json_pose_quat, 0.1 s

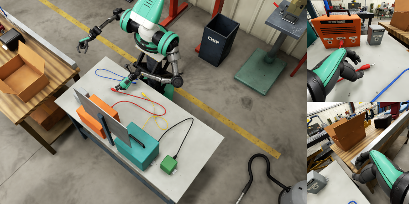R 443 -405 194, 71 41 -57, 50 -87 0, 32, tips 15 23 125, 24 70 125, 6 71 125, -10 40 66, -21 39 60. L 454 6 73, 21 -58 -79, -98 -19 -12, 30, tips 15 -24 124, 24 -69 125, 6 -69 125, -10 -40 66, -21 -39 59. Base. Camera 1181 1014 1936, -37 -32 -87, -64 77 -1
{"right": {"position": [0.443, -0.405, 0.194], "rotation": [0.118, -0.857, -0.230, -0.447], "gripper": 0.032, "thumb": [0.015, 0.023, 0.125], "index": [0.024, 0.070, 0.125], "middle": [0.006, 0.071, 0.125], "ring": [-0.010, 0.040, 0.066], "little": [-0.021, 0.039, 0.060]}, "left": {"position": [0.454, 0.006, 0.073], "rotation": [0.160, 0.718, -0.617, 0.281], "gripper": 0.030, "thumb": [0.015, -0.024, 0.124], "index": [0.024, -0.069, 0.125], "middle": [0.006, -0.069, 0.125], "ring": [-0.010, -0.040, 0.066], "little": [-0.021, -0.039, 0.059]}, "base": [0.000, 0.000, 0.000]}

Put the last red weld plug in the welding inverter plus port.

{"right": {"index": [0.023, 0.070, 0.125], "middle": [0.006, 0.071, 0.126], "little": [-0.021, 0.039, 0.059]}, "left": {"position": [0.459, 0.001, 0.069], "rotation": [0.158, 0.720, -0.617, 0.276], "middle": [0.006, -0.070, 0.125]}}
